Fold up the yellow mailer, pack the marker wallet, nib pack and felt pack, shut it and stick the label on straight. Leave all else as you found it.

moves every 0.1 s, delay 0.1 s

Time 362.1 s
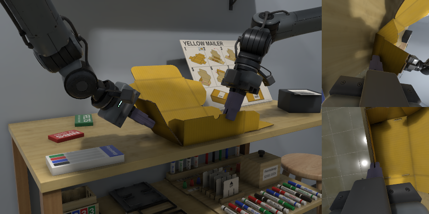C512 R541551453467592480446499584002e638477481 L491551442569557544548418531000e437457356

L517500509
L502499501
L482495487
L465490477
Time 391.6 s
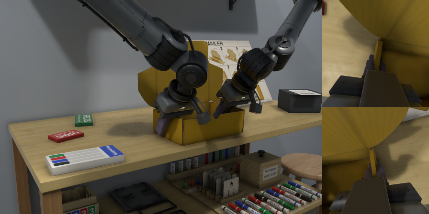C512 R540558483467579551584500554013e613462503 L497560454469582548584499554013e447459402

R500510500
R500513499
R501516499 L499499500502501501500
R501520499
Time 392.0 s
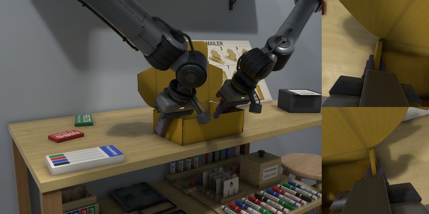C512 R540558483467580551584500555014e614462503 L497560454470582548584499554013e447459402

R501518499500500500507
hold
R500514500
hold
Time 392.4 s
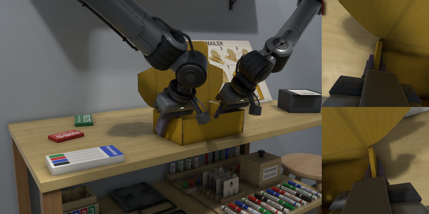C512 R540560483468581549584501554014e616464501 L497560454470582548584500554013e447459402

hold
R500507500501500501520 L499499500502501501521
R501501500500500500500
R501499501
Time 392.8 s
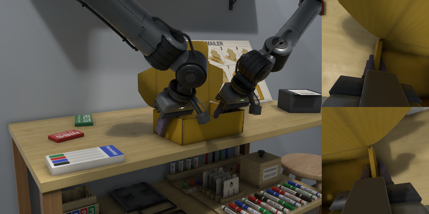C512 R541561483469582547584501554033e618465501 L497560454470582548584500554013e447460402

R499497500501499502500 L499497500502501500500
R497486499498499505500 L499486501504501496500
R498473500494499508500e515480512 L499472502505501492500
R500467502491496509500e530475512 L498467502504503489500
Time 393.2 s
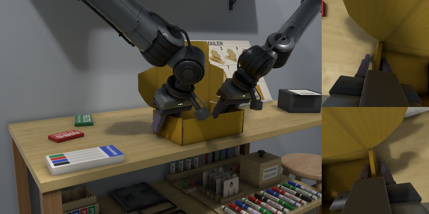C512 R541556483465582545584506554034e619463502 L497556454473582551584494554034e445456403

R500467501488492508500e539474508 L499468501502507486500e473470476
R501470500486488506500e539471506 L500471499500511484500e472476458
R500474498487488504497e529472506 L498474496499513486540e477481453
R498483490497498496500 L495484488497507502540e491499468
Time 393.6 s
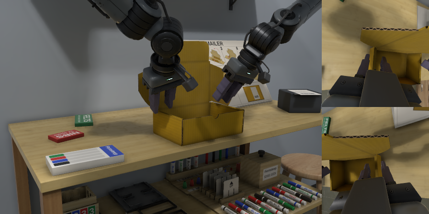C512 R541542483451584524574525562034e635451506 L496542454498584554587475543034e433444392

R495491482508508488500e472526495 L493496479495500518540e504514493
R497495480508507488500e479541481 L493501477495498521540
R502496485503501490500e496542471 L493500483495498518540
R507497489499498490500e501544464 L495500486496499515528
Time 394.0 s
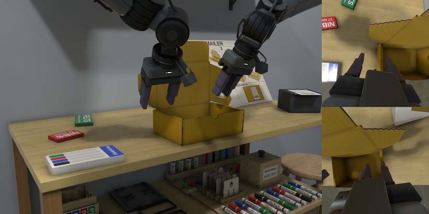C512 R540537476464588531580511559031e630457504 L493539446480585548591497542071e432446386

R509498491497496491500e501539464 L494500484496500515500
R514501496492489494500e515507488 L488500477492501520500
R521504501487482498500 L485501470488504523500
R524503506485478501500 L483502470485510519500
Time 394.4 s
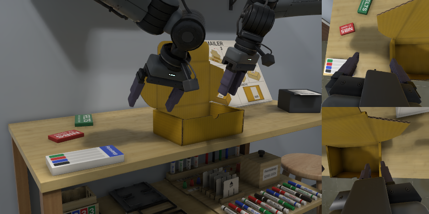C512 R545537473471594519573509568031e634469493 L488539436458581540588526539092e437455383

R520502506485476504500 L478503473483515512500
R516501507487475506500 L474505475482519503500
R518502508489475507500 L478507481483521495500
R519502509492475508500 L480507486485522490500
